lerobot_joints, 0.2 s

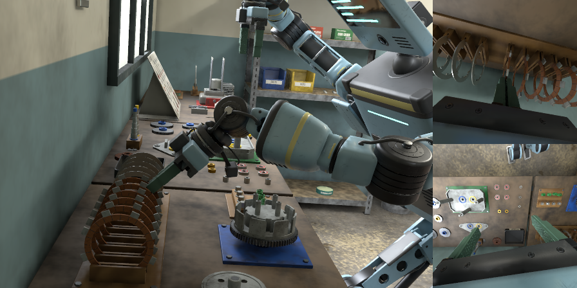R joints 169 49 -97 92 -58 115 -131, 458 -296 361, 0 0 -100, 0 100 0, 110. L joints 115 23 -71 69 52 -62 35, 783 135 112, 69 -15 -71, 22 98 0, 2. Torso joints 282. Base. Camera 946 1064 434, -28 -93 -24, -96 27 8
{"right_j1.pos": 169.3, "right_j2.pos": 48.7, "right_j3.pos": -96.7, "right_j4.pos": 91.8, "right_j5.pos": -58.3, "right_j6.pos": 115.1, "right_j7.pos": -131.4, "right_grip.pos": 100, "left_j1.pos": 114.9, "left_j2.pos": 22.8, "left_j3.pos": -71.3, "left_j4.pos": 69.0, "left_j5.pos": 51.7, "left_j6.pos": -61.9, "left_j7.pos": 34.7, "left_grip.pos": 2, "t1.pos": 282.2, "forward.pos": 0.0, "left.pos": 0.0, "turn_left.pos": 0.0}

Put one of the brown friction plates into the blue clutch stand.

{"right_j1.pos": 169.3, "right_j2.pos": 48.7, "right_j3.pos": -96.7, "right_j4.pos": 91.9, "right_j5.pos": -58.3, "right_j6.pos": 115.1, "right_j7.pos": -131.4, "right_grip.pos": 100, "left_j1.pos": 115.0, "left_j2.pos": 22.8, "left_j3.pos": -71.2, "left_j4.pos": 69.0, "left_j5.pos": 51.8, "left_j6.pos": -62.1, "left_j7.pos": 34.6, "left_grip.pos": 0, "t1.pos": 282.2, "forward.pos": 0.1, "left.pos": 0.0, "turn_left.pos": 0.0}
